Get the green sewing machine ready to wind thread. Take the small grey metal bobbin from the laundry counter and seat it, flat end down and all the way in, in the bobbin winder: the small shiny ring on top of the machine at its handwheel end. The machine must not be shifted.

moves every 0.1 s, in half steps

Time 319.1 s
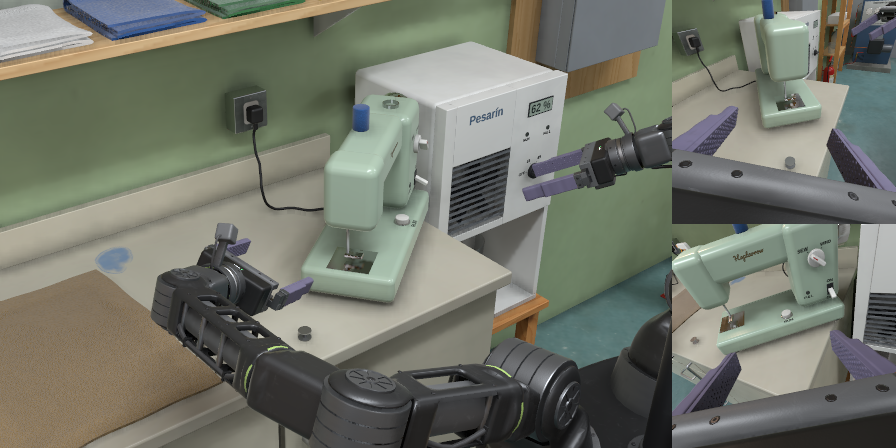C529 R591687625415545528534505594110e688624538 L478687550540533585582528450110e507659429

R501500498500500500460 L501498498
R487504490498500499460
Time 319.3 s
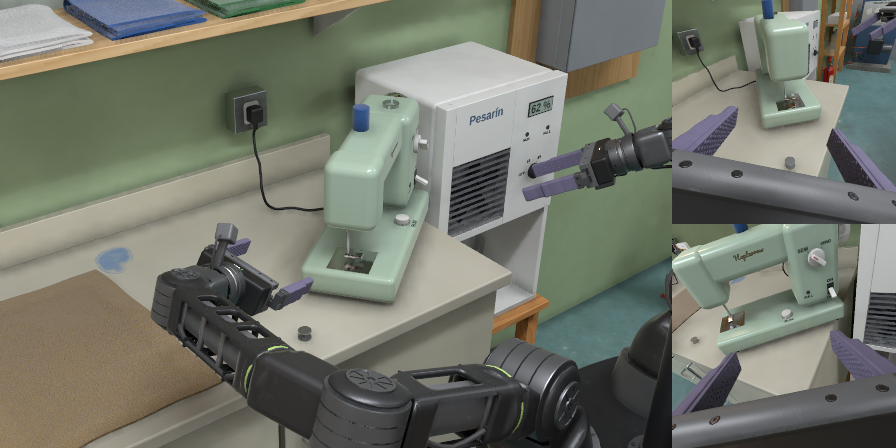C529 R591688625416546528534505594110e688624538 L478686550540533585582528450110e507659429

R464512478496498495460
R441520462495496491500 L502500501
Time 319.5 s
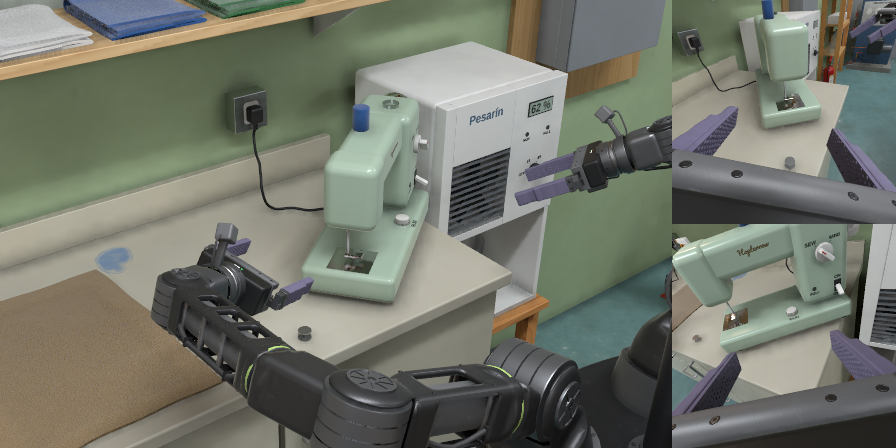C529 R586689622417548526533506594107e687624539 L478686550540533585582528451110e507659429

R423524449494494488500
R418524442495490486460
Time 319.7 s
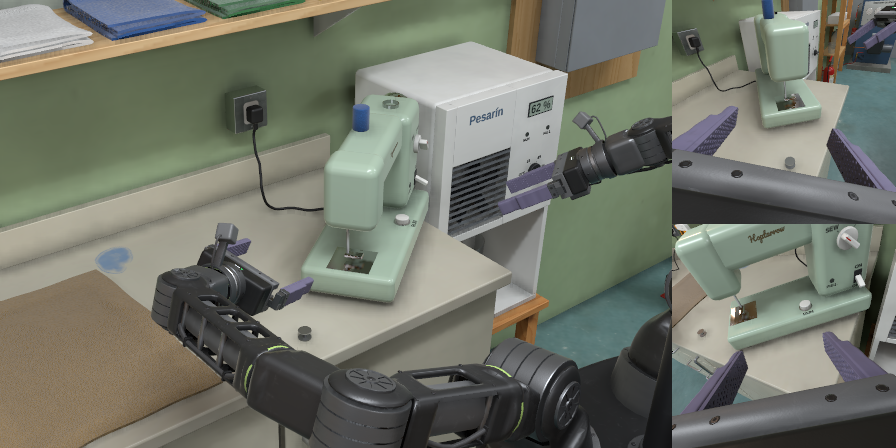C529 R576692616418553523531507595089e683621541 L478687550540533585582528450110e507659429

R418524437497486488462
R416522435496486489500
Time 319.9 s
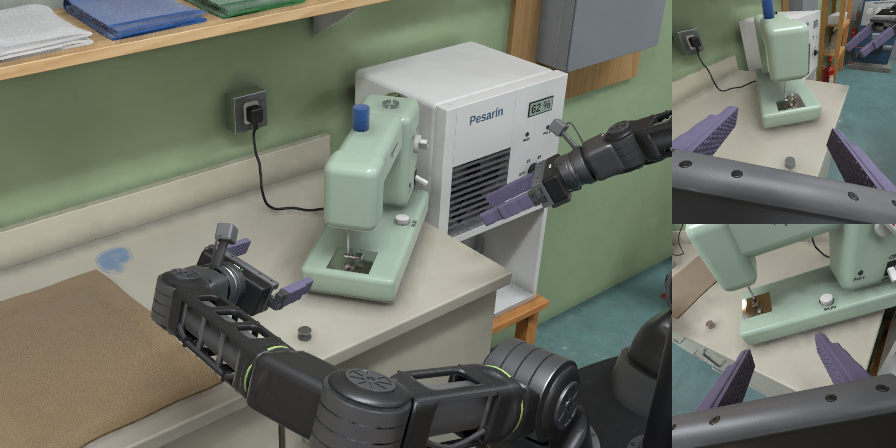C529 R567695609420558517526506596071e678619544 L478687550540533585582528450110e507659429

R417520434496484489500
R418518432499480489500
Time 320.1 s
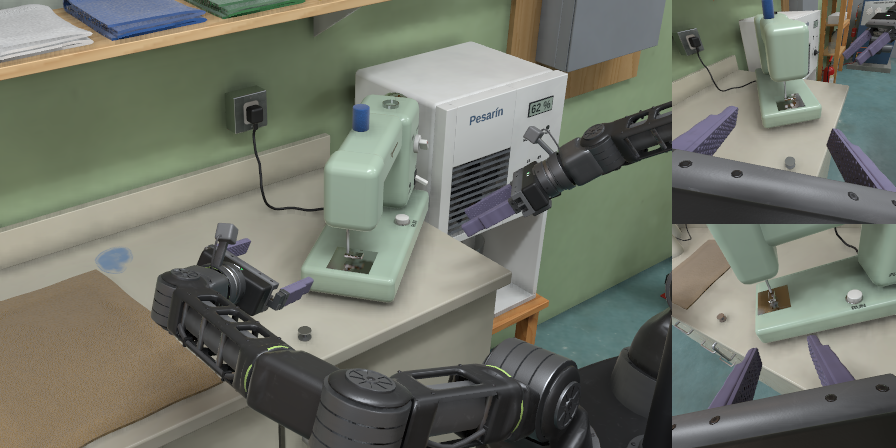C529 R557698601422562511520507598055e673617548 L478687550540533585582528451110e507659429

R420518431500480490500
R420518433500482493500
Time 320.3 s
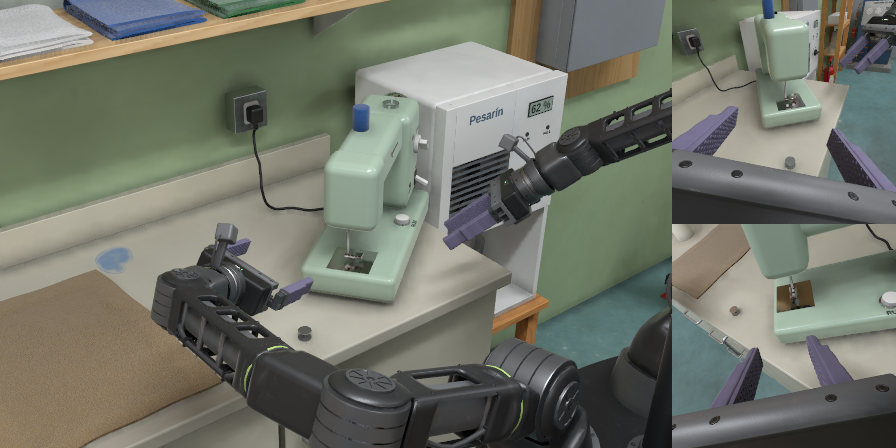C529 R548700593424565506512506599055e666615552 L478687550540533585582528451110e507659429

R420518433502482494500
R420522436504486495500
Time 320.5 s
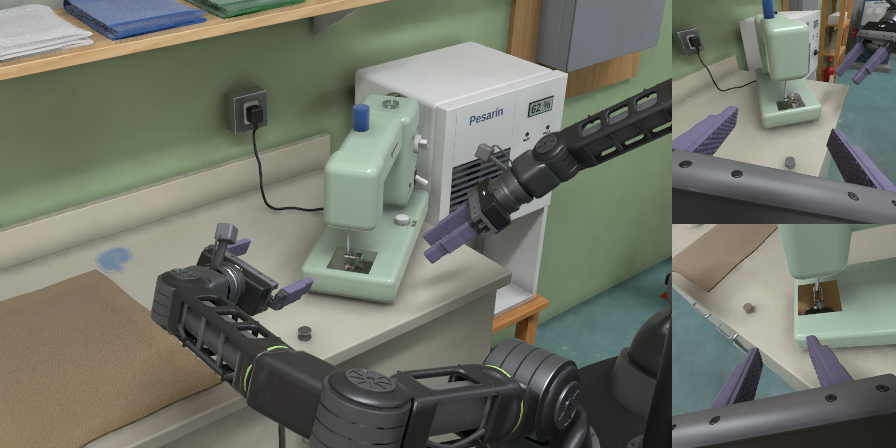C529 R539702586425567501506505600055e658614556 L478687550540533585582528451110e507659429

R419524441502492497500
R416528445503496500500
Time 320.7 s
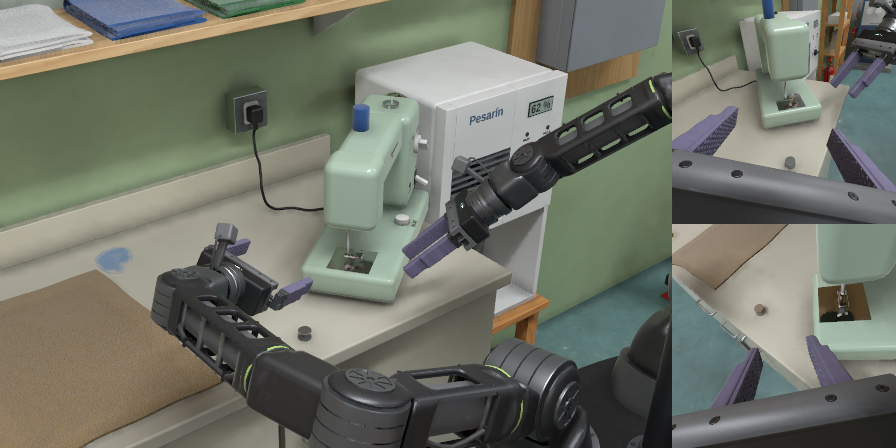C529 R532705581426568500504504600055e649613558 L478687550540533585582528451110e507659429

R417532451504502501500
R417536457504508501500
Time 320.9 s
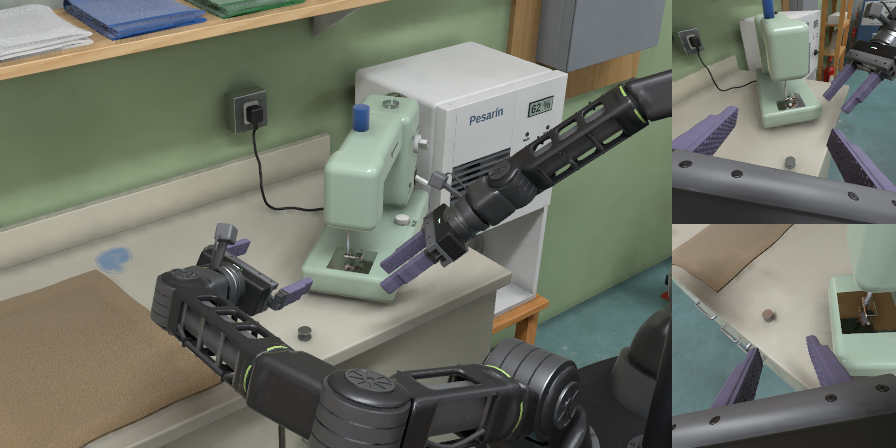C529 R519710574427568502505502600055e639613561 L477687550540533585582528451110e507659429

R415538460504514501500
R422538467503516502500e414532540 L503498500
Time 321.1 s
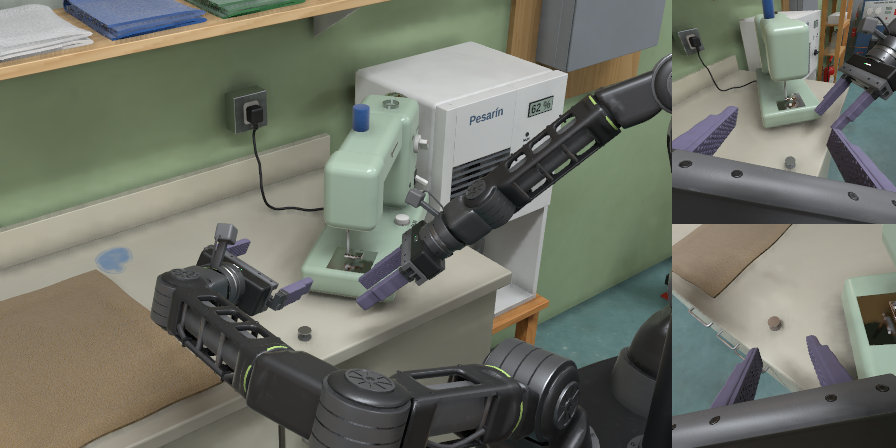C529 R510715569427568507510501599055e629616564 L477687550540533585582528451110e507659429

R432534473502518504500e422536536
R448526485502516504500e435530518
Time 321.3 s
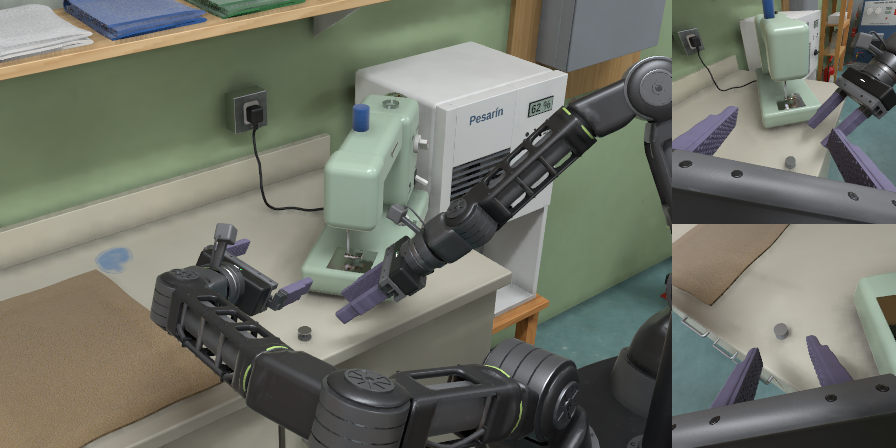C529 R502719567427567512517501599055e620620568 L477687550540533585582528451110e507659429

R465516490503512502500e454520505
R482508497
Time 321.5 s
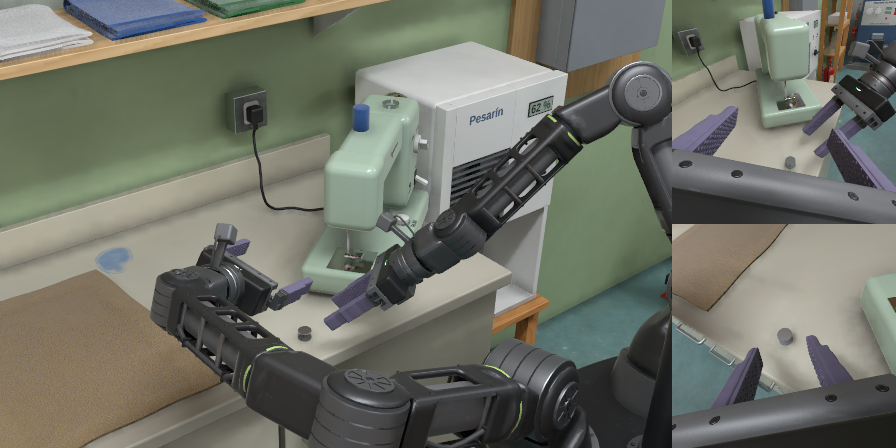C529 R499721566427567515520500598055e614622568 L477687550540533585582528451110e507659429

R496502499
hold
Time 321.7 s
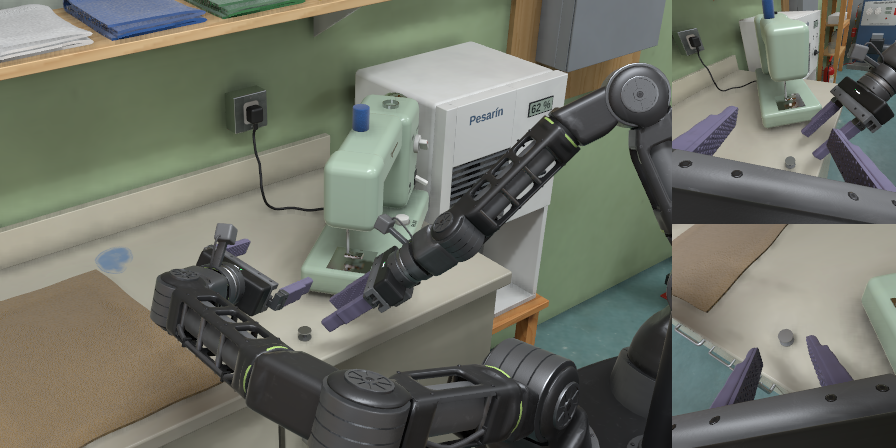C529 R498721566427567516521500598055e613623568 L477687550540533585582528450110e507659429

hold
hold
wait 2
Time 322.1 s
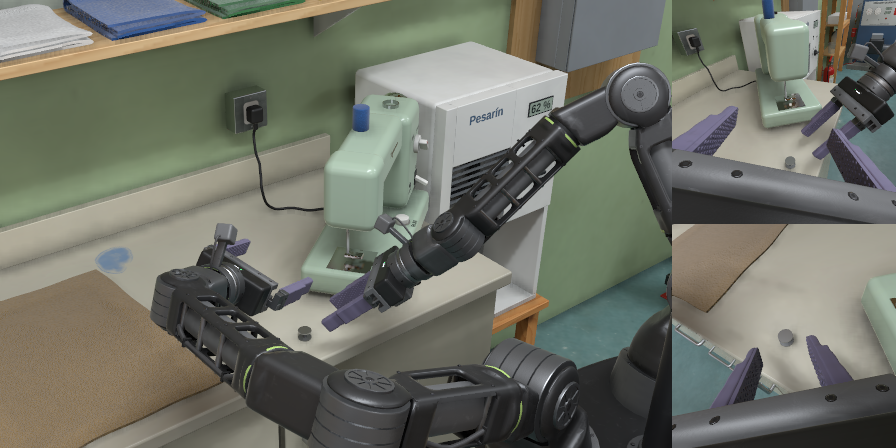C529 R498721566427567516521500598055e613623568 L477687550540533585582528450110e507659429

R504496501
hold
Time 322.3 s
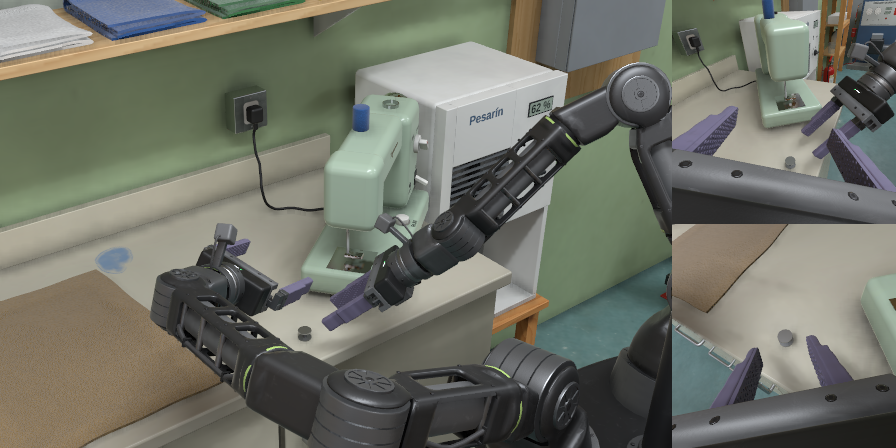C529 R499721566427567516521500598055e613623568 L477687550540533585582528450110e507659429

R504498501
hold
hold
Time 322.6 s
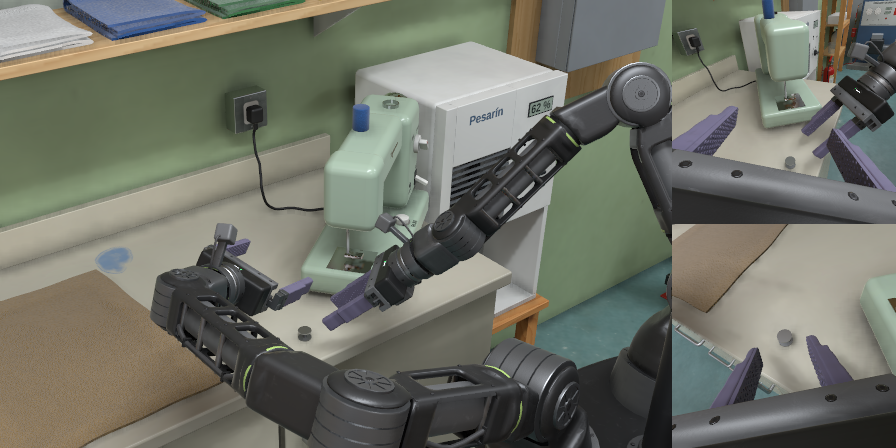C529 R499721566427567516521500598055e613622568 L477687550540533585582528450110e507659429

R490506503
R474516505
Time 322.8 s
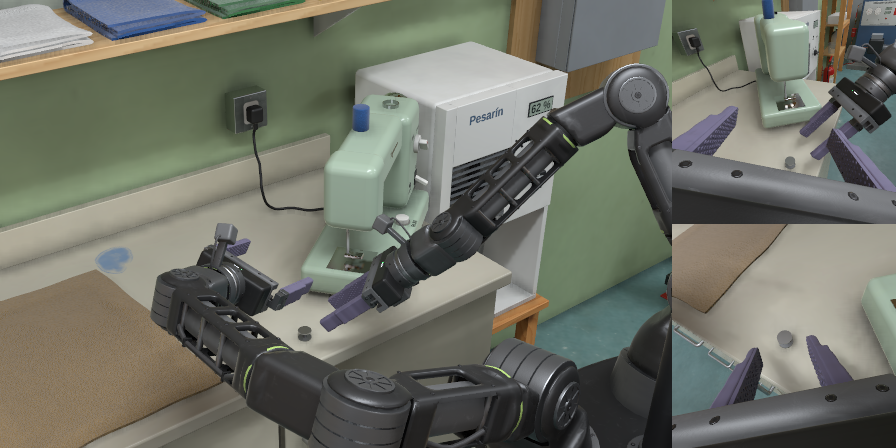C529 R497722567427567516521500598055e612623569 L478687550540533585582528450110e507659429

R460526510
R454532510
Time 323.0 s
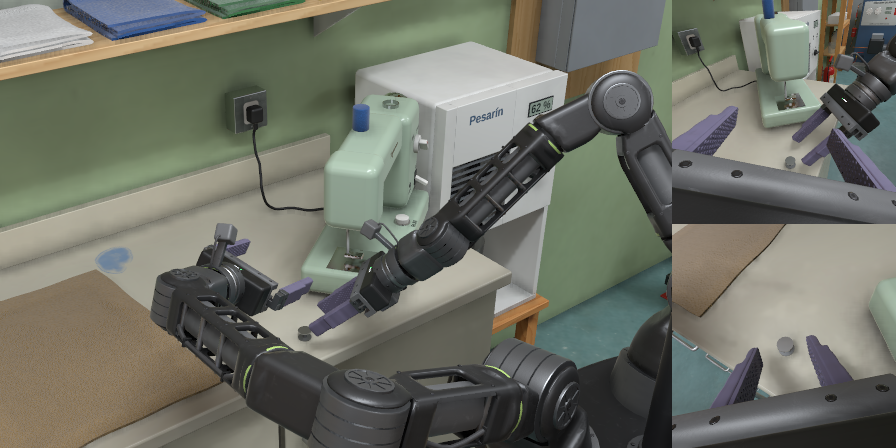C529 R492726568427567516521500598055e608626570 L477687550540533585582528451110e507659429

R461530508
R474522505
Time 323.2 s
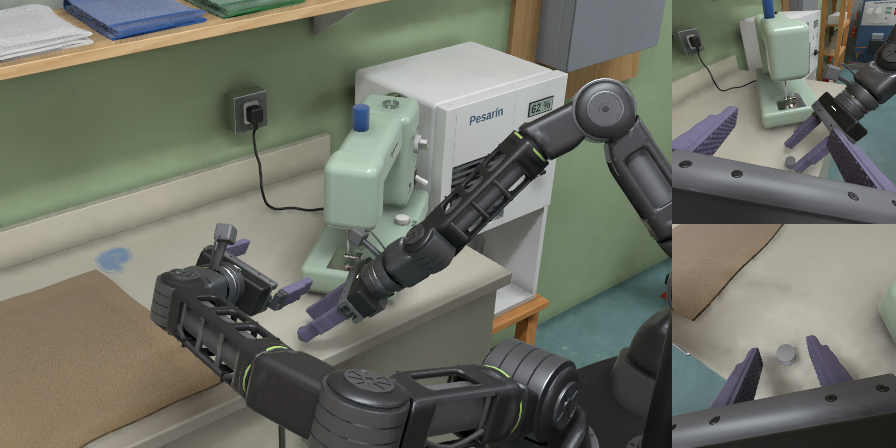C529 R487729568427567516521500598055e603630571 L477687550540533585582528450110e507659429

R485514503499502502500
R493508502
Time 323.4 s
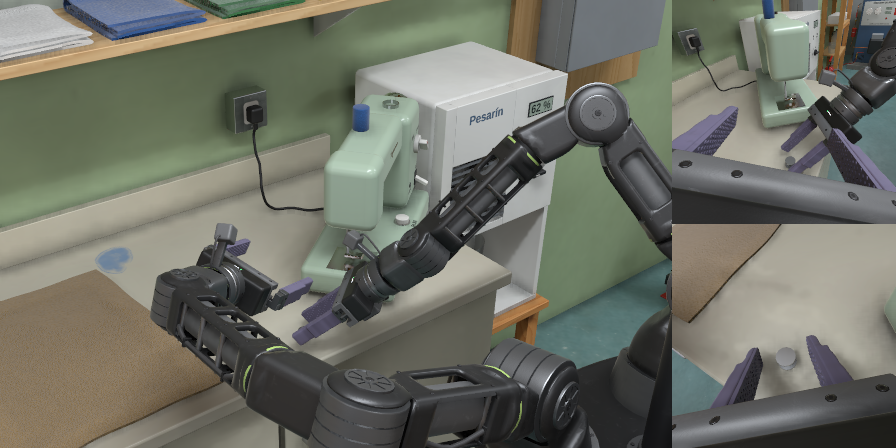C529 R486731569427567516521500598055e600632571 L477687550540533585582528450110e507659429

R497502500
hold
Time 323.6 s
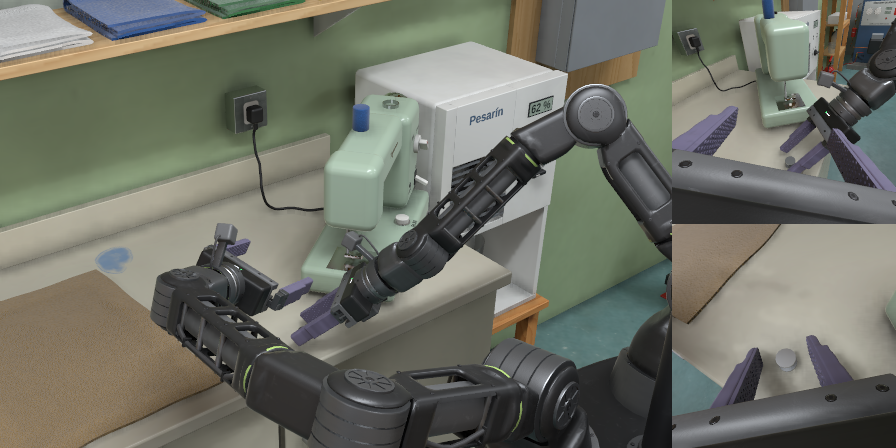C529 R485731569427567516522500598055e600632572 L477687550540533585582528450110e507659429

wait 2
R503498500500500500460
R503498500500500500460
R503498500502500501460
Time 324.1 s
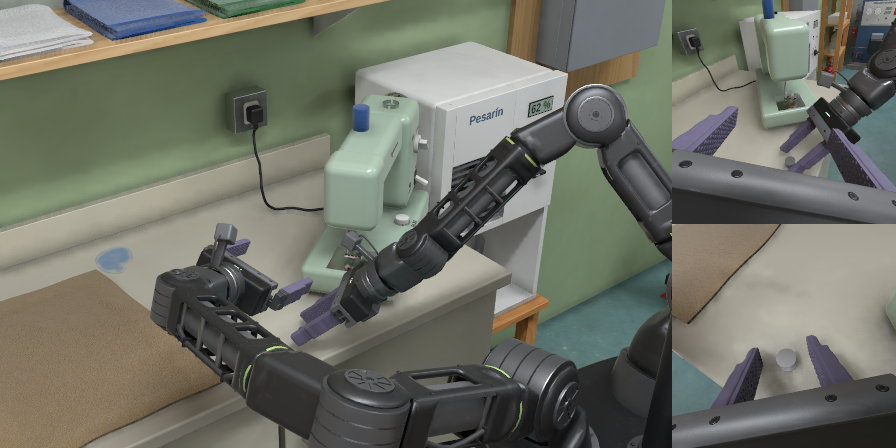C529 R485731569427567516522500598055e600632572 L477687550540533585582528450110e507659429

hold
R503498500500500500460
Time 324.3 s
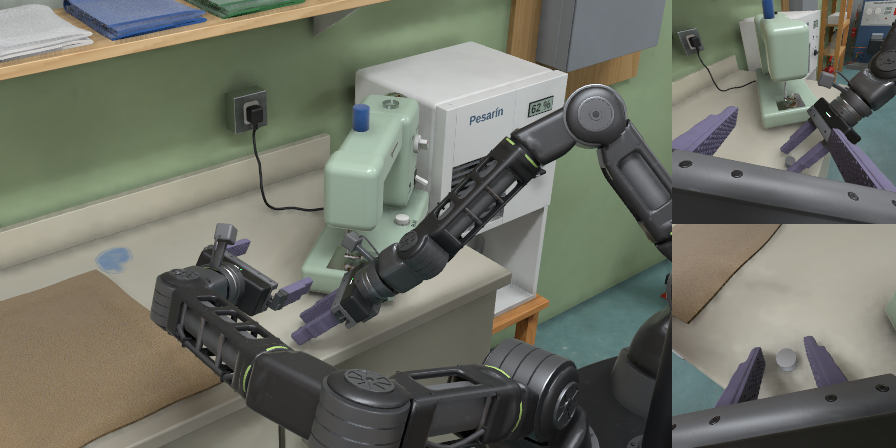C529 R485731569427566516522500598045e600633572 L477687550540533585582528450110e507659429

R502498501500500500460
R502498501500500500464
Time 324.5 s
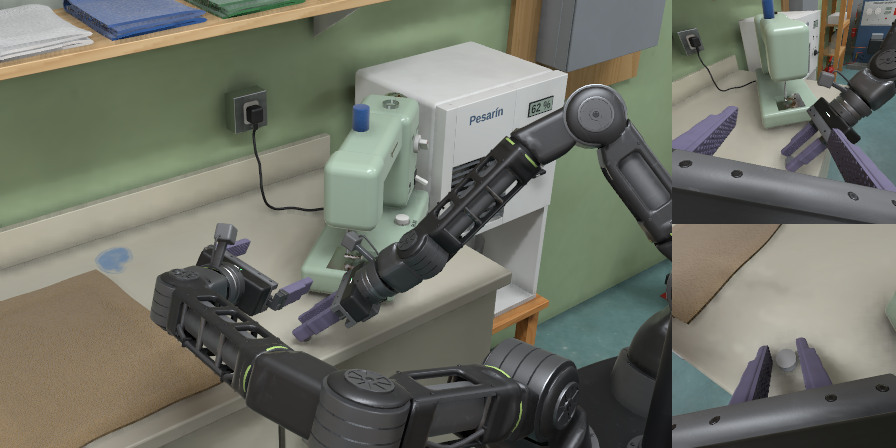C529 R485731569427566516521500598027e600633572 L477687550540533585582528450110e507659429

hold
hold
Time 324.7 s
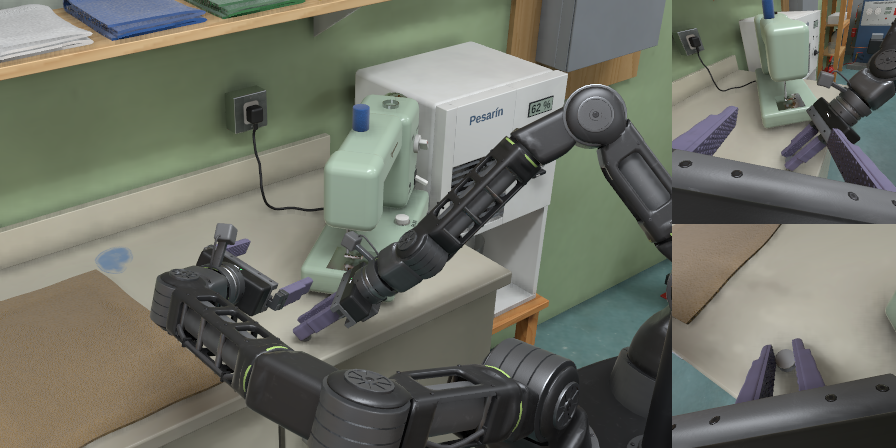C529 R485731569427567516521500598022e600632572 L477687550540533585582528450110e507659429

hold
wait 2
R504478498
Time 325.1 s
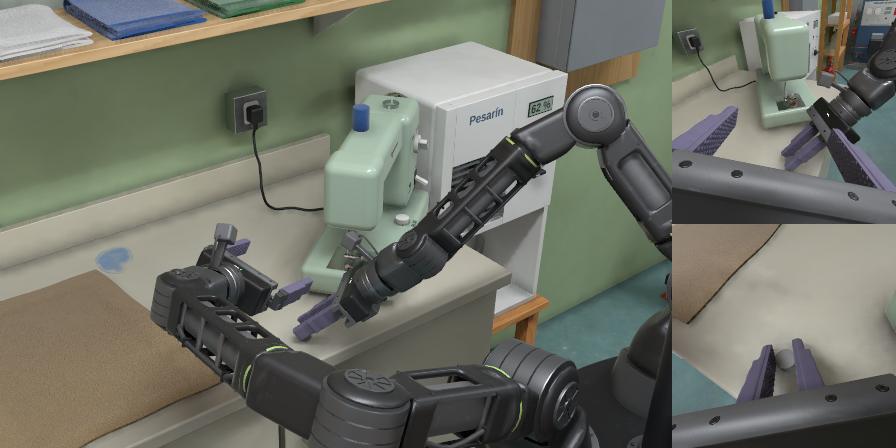C529 R485731569427567516522500598022e600633572 L477687550540533585582528450110e507659429

R506456499499502502500
R507434500500506500500
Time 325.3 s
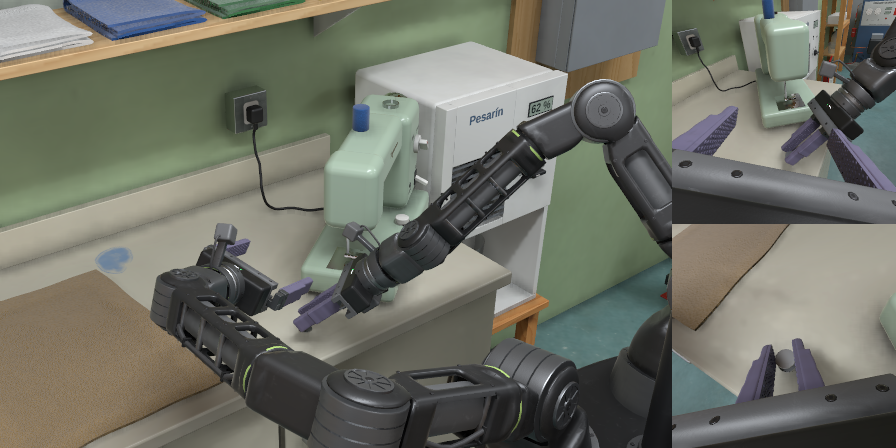C529 R486725569427566517523500597022e602630570 L477687550540533585582528450110e507659429

R508416503500512500500
R509398505500516500500
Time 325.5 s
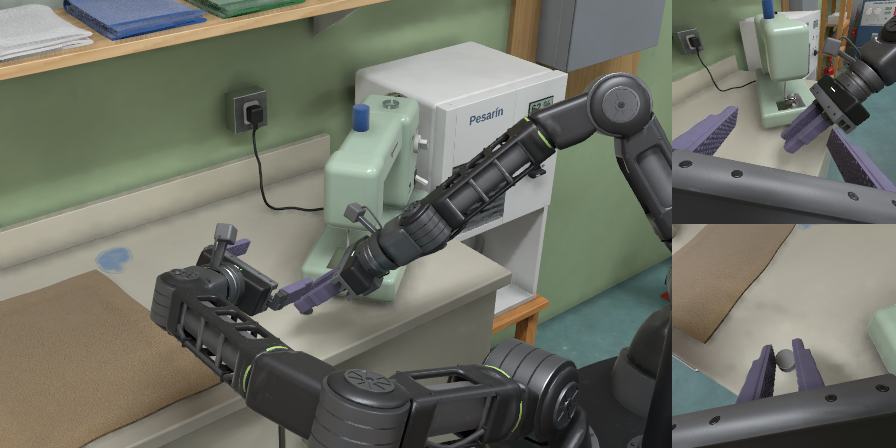C529 R486714569428566521528500596022e605625565 L477687550540533585582528450110e507659429

R513394510501516498500
R517396511500516500500
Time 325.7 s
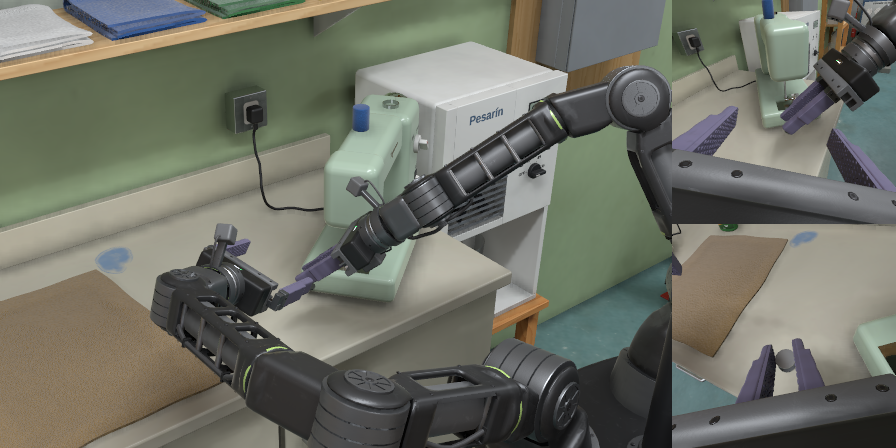C529 R487702571429566525533500594022e610621562 L477687550540533585582528450110e507659429

R520396513500516500500
R524396518500518500500
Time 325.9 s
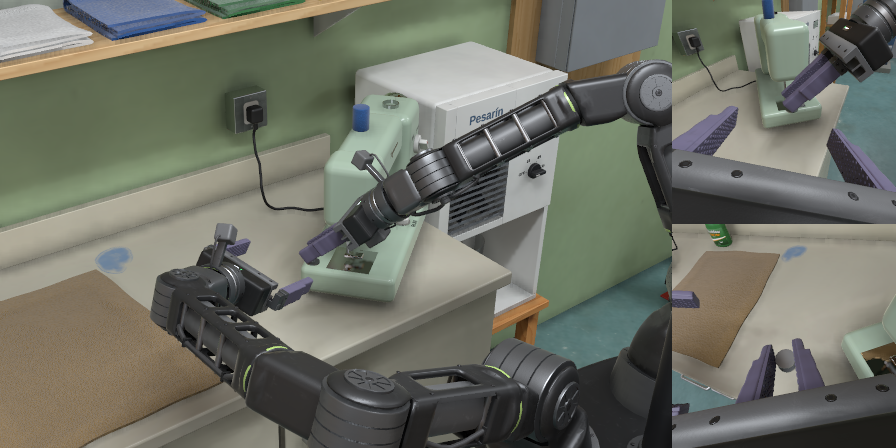C529 R490691572431566530539500592022e615618561 L477687550540533585582528450110e507659429

R527396524500518500500
R532400530500516500500
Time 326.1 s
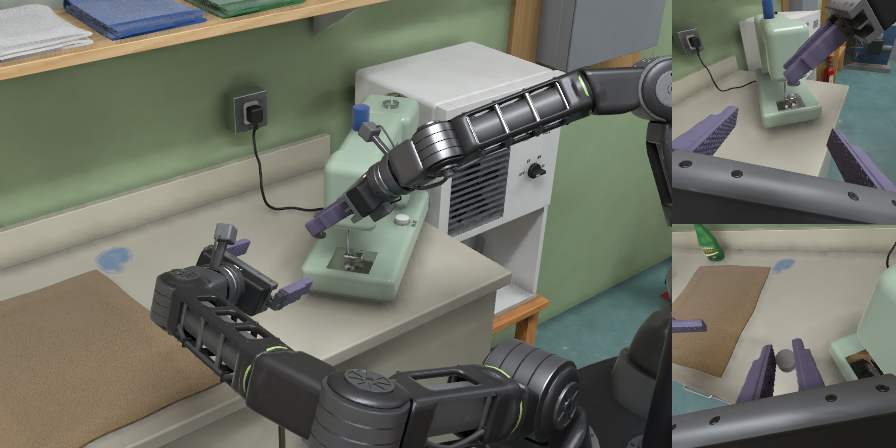C529 R493679575433566534545500589022e620617561 L477687550540533585582528450110e507659429

R538404536500516500500
R543410546500518500500
